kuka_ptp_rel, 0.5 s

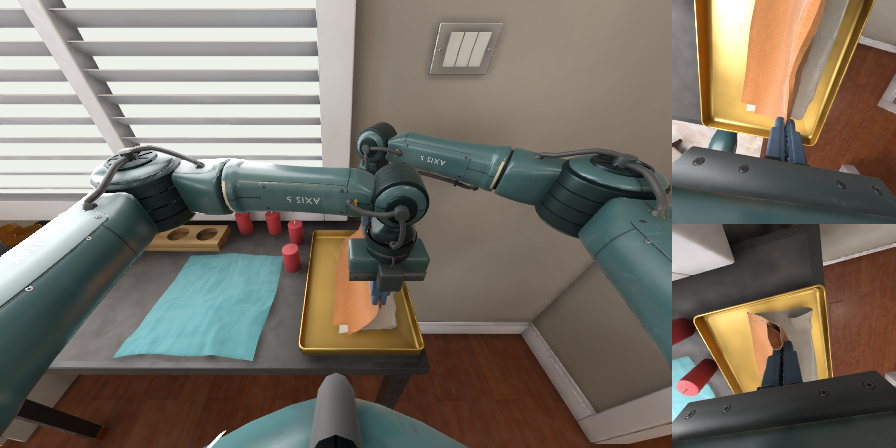R joints 95 19 -92 74 -86 91 -125, 538 -77 89, 0 0 -100, -1 -100 0, 2. L joints 95 3 -90 99 -85 89 -84, 349 -76 90, 0 -1 -100, -1 -100 1, 2. Torso joints 255. Base. Head 0 38. Camera 116 0 435, 79 0 -62, 0 -100 0

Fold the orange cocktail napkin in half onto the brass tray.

R: PTP_REL {A1 -2.00, A2 1.90, A3 -0.97, A4 1.36, A5 -1.45, A6 -2.08, A7 -0.57}
R: GRIP(0.5)
L: PTP_REL {A1 -1.99, A2 -2.26, A3 -2.06, A4 -2.10, A5 -2.25, A6 -1.83, A7 0.07}
L: GRIP(0.0)
